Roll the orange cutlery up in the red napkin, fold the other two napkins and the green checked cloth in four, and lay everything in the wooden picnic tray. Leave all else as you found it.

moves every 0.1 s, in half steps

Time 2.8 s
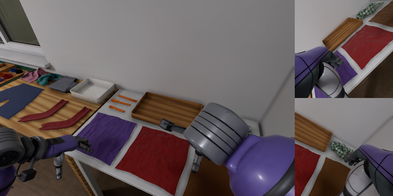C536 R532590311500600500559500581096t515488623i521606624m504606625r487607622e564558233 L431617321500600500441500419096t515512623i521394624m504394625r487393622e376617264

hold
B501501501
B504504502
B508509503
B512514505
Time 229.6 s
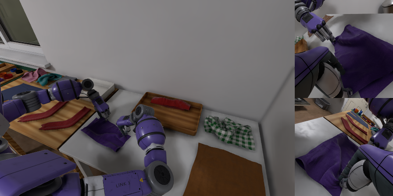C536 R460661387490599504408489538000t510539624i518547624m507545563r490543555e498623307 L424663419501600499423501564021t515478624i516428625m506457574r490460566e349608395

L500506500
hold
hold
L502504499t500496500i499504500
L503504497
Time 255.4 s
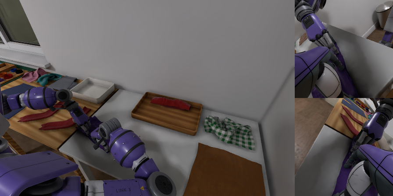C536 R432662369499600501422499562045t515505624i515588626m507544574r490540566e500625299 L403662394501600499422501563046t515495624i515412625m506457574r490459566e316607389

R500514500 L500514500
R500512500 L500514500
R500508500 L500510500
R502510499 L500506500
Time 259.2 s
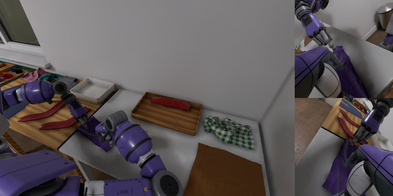C536 R442651369499600501421499562045t515505624i515588626m506543574r490541566e503619297 L401651398501600499421501562046t515495624i515412625m506457574r490459566e315603390

R541486500 L493490518
R541484500499498498500 L494488518500498500500
R541484500 L494488518500498500500
R539486501 L494488518
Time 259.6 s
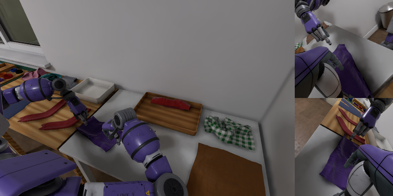C536 R451648369500600501421499561046t515505624i515588626m506543574r490541566e506615293 L400649402501600500420501560046t515495624i515412625m506457574r490459566e315602390

R539486501 L494488518500498500500
R539486501498498501500 L494490518500496500500
R539486501 L493490518
R539486501 L493490518501498502500
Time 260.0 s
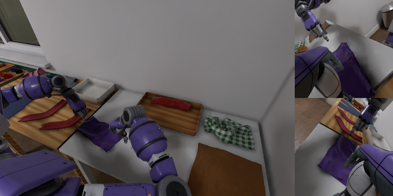C536 R459645369499600500420499560046t515505624i515588626m506543574r490541566e507613290 L399646406501600500419501558046t515495624i515412625m506457574r490459566e315601390

R539486499 L494488518501496502500
R532488499e507482491 L497490514
R526492500499498498500 L496492510
R520494500 L497496508
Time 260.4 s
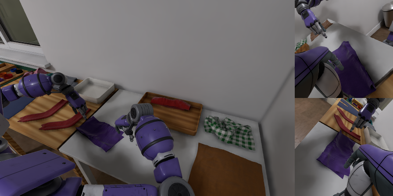C536 R465643369500600500420500560046t515505624i515588626m506543574r490541566e509609288 L398645408500600500418500557046t515495624i515412625m506457574r490459566e316600391

R513496501 L498498505
L499498503
hold
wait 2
Lt500501500i501498500m500500502
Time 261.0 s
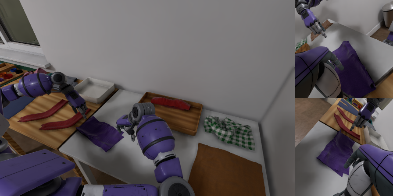C536 R467642369500600500420500559046t515505624i515588626m506543574r490541566e509609288 L397644409500600500418500557046t515495624i515412625m506457574r490459566e316599391

Lt500506501i503493501m499498517
Lt500512500i506488500m499479539
Lt500514499i506489500m500456546
Lt500511498i505492499m501447531
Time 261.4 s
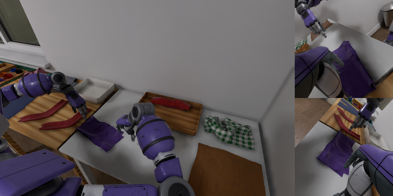C536 R467642369500600500420500559046t515505624i515588626m506543574r490541566e509609288 L397644409500600500418500557073t515507624i521400626m505437615r490459566e316599391

Li503494499m501458511
Lm501477500
hold
Lt500499500i500504501m500500499
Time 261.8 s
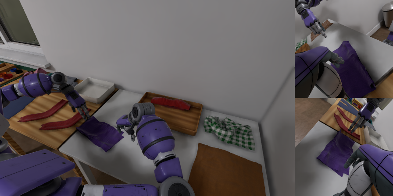C536 R467642369500600500420500559046t515505624i515588626m506543574r490541566e509609288 L397644409500600500418500557096t515512623i524394624m506394625r490459566e316600391

R504500498500502500500 L504500498t500493501i500510501m500508500
R506498498 L507502497500498500500t500488501i500515501m500512500
R513496495500504500500 L514502492t500485501i500512500m500512500
R518496492500508500500 L519504488t500487500i500511500m500512500
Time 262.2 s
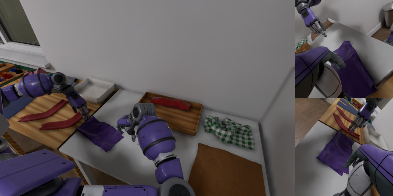C536 R468642368500600500420500560046t515505624i515588626m506543574r490541566e509608287 L398644409500600500417500556082t515503624i524408626m506404625r490459566e316600391

R526496489500510500500 L528506484t500487500i500511500m500512500
R531494485500512500500 L533508482500498500500t500493500i500504500m500511500e518500507
R534492483500514500500 L537508480t500494500i500504500m500505500e518498507
R534492483500514500500 L539506479t500499500i500501500m500501500
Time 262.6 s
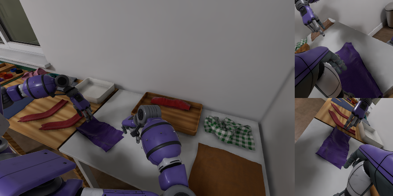C536 R474640365500600500426500568046t515505624i515588626m506543574r490541566e510605281 L406646404500600500417500556055t515489624i523418626m506419625r490459566e320600392

R535492485500514500500 L540506477t501491499i500506499m500503499r500500499
R535494485500514500500 L538508477502498499500t500498500i500502500m500502500r500501500
R537492485500514500500 L540508477t500491500i500505500m500505500r500500499
R536492483500514500500 L539508479500498500500t500502500i500499500m500500501r500500501
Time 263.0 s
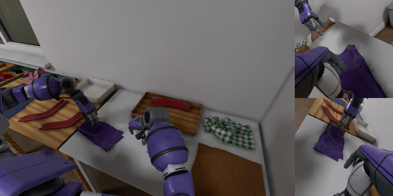C536 R482639362500600500434500575046t515505624i515588626m506543574r490541566e511602274 L414647399500600501416500555046t515483624i523422625m506422625r490460566e326602394

R532492484500514500500 L535508481t500503500m500499500
R531492487500512500500 L532510482499498498500
R528492488500510500500 L524512485
R522494491500510500500 L520514490
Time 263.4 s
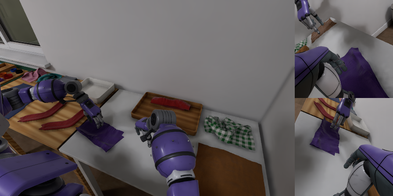C536 R489637359500600500441500581046t515505624i515588626m506543574r490541566e511598268 L421650396500600500416500554049t515485624i523421625m506421625r490460566e331604395

R518494490500510500500 L513516495
R514494492500508500500 L506516498
R513494495500506500500 L502518499e503500501
R511494495500506500500 L502518499
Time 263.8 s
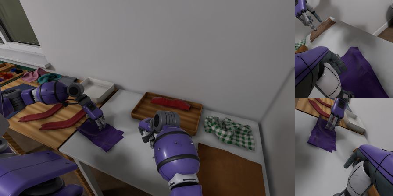C536 R492636357500600500446500584046t515505624i515588626m506543574r490541566e511595265 L423653395500600500416500554050t515486624i524421625m506421625r490460566e332605395

R509494496 L502514499
R507496497500504500500 L500512500
R506498498 L500508500
R504498498500502500500 L500504500
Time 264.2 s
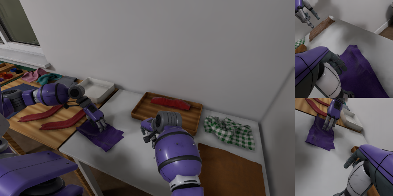C536 R494635356500600500449500586046t515505624i515588626m506543574r490541566e511594264 L423656395501600500416500554050t515486624i523421625m506421625r490460566e333606395

L502502499
hold
hold
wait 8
L498504501
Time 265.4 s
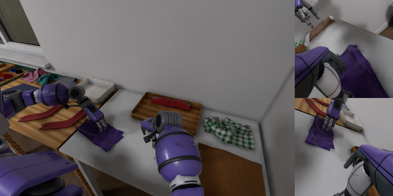C536 R494635356500600500449500586046t515505624i515588626m506543574r490541566e511594264 L423656395501600500416500554050t515486624i524421625m506421625r490460566e333606395

L498508501
L500510500
L502512499
L500514500
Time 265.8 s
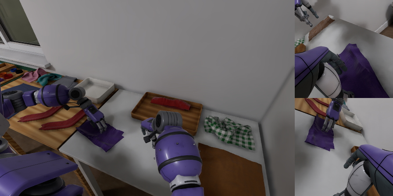C536 R494635356500600500449500586046t515505624i515588626m506543574r490541566e511594264 L423658395501600500416500554050t515486624i523421625m506421625r490460566e333607394

L500514500
L500512500
L500508500
L500504500
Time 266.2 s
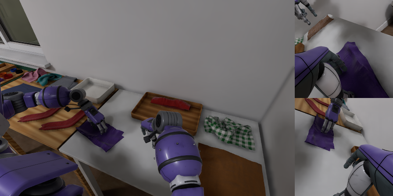C536 R494635356500600500449500586046t515505624i515588626m506543574r490541566e511594264 L423661395501600500416500554050t515486624i524421625m506421625r490460566e333608394

L500502500
hold
hold
L500502500
L500504500
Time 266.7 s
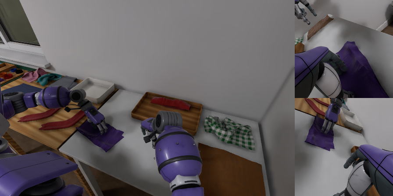C536 R494635356500600500449500586046t515505624i515588626m506543574r490541566e511594264 L423661395501600500416500554050t515486624i523421625m506421625r490460566e333608394

L500508500
L500508500
L500508500
L500508500
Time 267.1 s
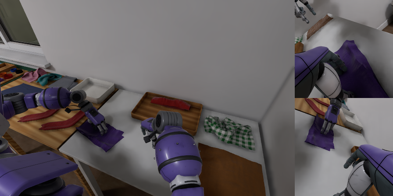C536 R494635356500600500449500586046t515505624i515588626m506543574r490541566e511594264 L423663395501600500416501554050t515486624i524421625m506421625r490460566e333609394

L500508500
L500506500
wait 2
Lt500495500i500505500m500504500
L500504500
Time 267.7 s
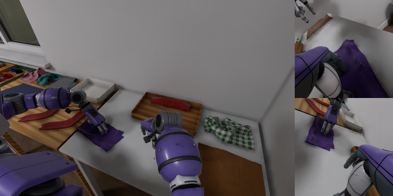C536 R494635356500600500449500586046t515505624i515588626m506543574r490541566e511594264 L423663395501600500416501554049t515485624i524422625m506422625r490460566e333610394

Lt500495500m500504500
Lt500495500i500504500m500504500
Li500504500m500504500
Lt500496500i500504500m500504500
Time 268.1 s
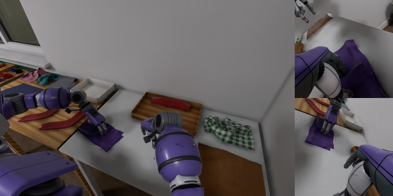C536 R494635356500600500449500586046t515505624i515588626m506543574r490541566e511594264 L423663395501600500416500554039t515481624i524427625m506427625r490460566e333610394

Lt500496500i500504500m500504500
Lt500495500i500504500m500504500
Li500504500m500504500
Lt500495500i500504500m500504500
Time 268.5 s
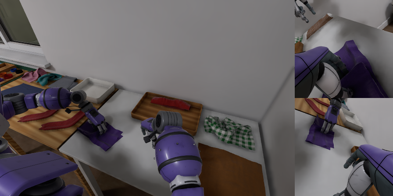C536 R494635356500600500449500586046t515505624i515588626m506543574r490541566e511594264 L423663395501600500416500554032t515478624i524432625m506432625r490460566e333610394

Lt500495500i500504500m500504500
Lt500495500i500504500m500504500
Lt501494500i500504500m500504500
Lt501494500i500505500m500504500
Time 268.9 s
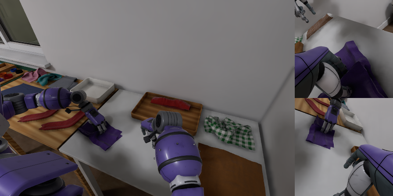C536 R494635356500600500449500586046t515505624i515588626m506543574r490541566e511594264 L423663395501600500416500554023t514474625i524436625m506437625r490460566e333609394

Lt501494500i500505500m500504500
Lt500494500i500505500m500504500
Lt500494500i500505500m500504500
Lt500494500i500505500m500505500
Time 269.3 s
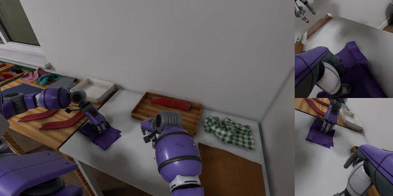C536 R494635356500600500449500586046t515505624i515588626m506543574r490541566e511594264 L423663395501600500416500554012t514469625i524442626m506442625r490460566e333609394

Lt501493499i500506500m500505500
Lt501492499i500506500m500505500
Lt501498499i500506499m500506499
Li500507499m500506500
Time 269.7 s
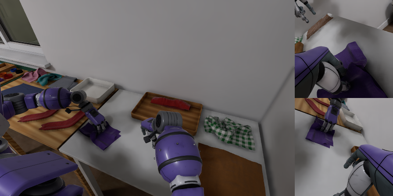C536 R494635356500600500449500586046t515505624i515588626m506543574r490541566e511594264 L424663395501600500416501554002t515464625i524447626m506447626r490460566e333610394

Lm500506500
Lt501495499i499502499m500501499
Lt501485496i497505498m499504497r500500498
Lt502477493i496508497m499507495r500500497
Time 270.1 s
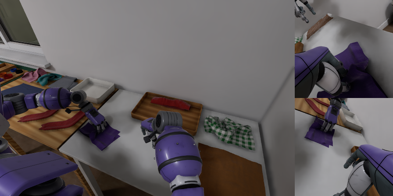C536 R494635356500600500449500586046t515505624i515588626m506543574r490541566e511594264 L423663395501600500416501554001t515465625i524450625m506450625r490460566e333610394

Lt503476491i497511495m499510494r500500497
Li497511495r500500497
Lt503476491i497511495r500500497
Lr500500497
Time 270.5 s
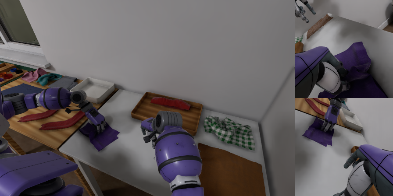C536 R494635356500600500449500586046t515505624i515588626m506543574r490541566e511594264 L423663395501600500416501554000t515464624i524450625m508449625r490459562e333610394

Lr500500497
Lr500499497
Lr500499497
hold
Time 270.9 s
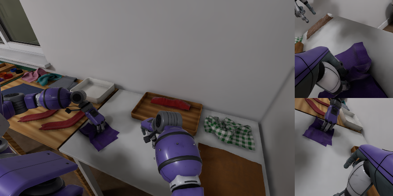C536 R494635356500600500449500586046t515505624i515588626m506543574r490541566e511594264 L423663395501600500416501554000t515464625i525450625m508449625r490459558e333610394

Lr500499498
hold
Lr500499499
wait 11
L499504498
L499502498
L499498498
L500492500
